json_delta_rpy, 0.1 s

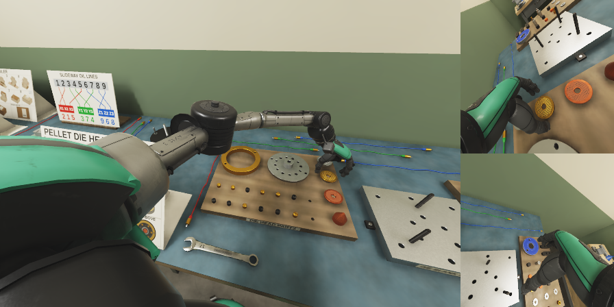R 662 -299 300, 1 0 -100, 99 -17 1, 96, tips 15 -12 123, 21 106 124, 4 106 125, -13 107 122, -28 104 102. L 635 41 58, 0 1 -100, -50 86 1, 70, tips 15 -4 125, 24 -89 125, 7 -89 125, -10 -40 66, -22 -39 60. Base. Head 38 39. Camera 88 53 517, 58 48 -65, 62 -79 -3

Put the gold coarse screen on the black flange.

{"left": {"position": {"x": 0.1, "y": -0.4, "z": -0.7}, "thumb": {"thumb_x": -0.1, "thumb_y": -1.2, "thumb_z": 0.0}, "middle": {"middle_x": -0.5, "middle_y": 1.1, "middle_z": 0.0}}}
